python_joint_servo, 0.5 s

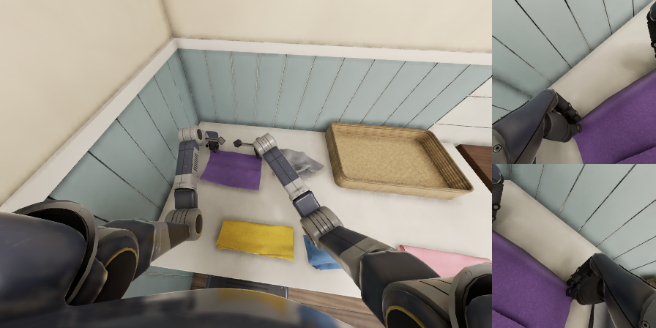R joints -12 38 -28 62 -6 -65 40, 605 20 31, 2 3 -100, 100 1 2, 1, tips 14 36 126, 21 52 126, 3 52 127, -13 47 121, -28 49 109. L joints 1 29 10 73 7 -65 -15, 612 236 31, 2 -4 -100, -100 6 -2, 1, tips 14 -36 125, 20 -53 126, 4 -53 126, -13 -47 121, -28 -49 109. Torso joints 612. Base. Head 8 55. Camera 106 11 662, 57 8 -82, 14 -99 0
right.servo_j([-0.211, 0.663, -0.481, 1.080, -0.096, -1.126, 0.698])
right.gripper.move(0.001)
right.move_thumb(0.014, 0.036, 0.126)
right.move_index(0.021, 0.052, 0.126)
right.move_middle(0.003, 0.052, 0.127)
right.move_ring(-0.013, 0.047, 0.121)
right.move_little(-0.028, 0.049, 0.109)
left.servo_j([0.020, 0.505, 0.174, 1.266, 0.120, -1.126, -0.268])
left.gripper.move(0.001)
left.move_thumb(0.014, -0.036, 0.125)
left.move_index(0.020, -0.053, 0.126)
left.move_middle(0.004, -0.053, 0.126)
left.move_ring(-0.013, -0.047, 0.121)
left.move_little(-0.028, -0.049, 0.109)
torso.move(0.612)
base.move(0.000, 0.000, 0.000)
head.move(0.139, 0.958)

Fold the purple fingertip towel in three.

right.servo_j([-0.183, 0.588, -0.497, 1.273, -0.143, -1.174, 0.681])
right.gripper.move(0.000)
right.move_thumb(0.016, 0.057, 0.119)
right.move_index(0.020, 0.041, 0.122)
right.move_middle(0.004, 0.044, 0.123)
left.servo_j([0.011, 0.428, 0.178, 1.447, 0.142, -1.151, -0.256])
left.gripper.move(0.000)
left.move_thumb(0.017, -0.055, 0.119)
left.move_index(0.020, -0.042, 0.122)
left.move_middle(0.004, -0.048, 0.124)
head.move(0.139, 0.957)
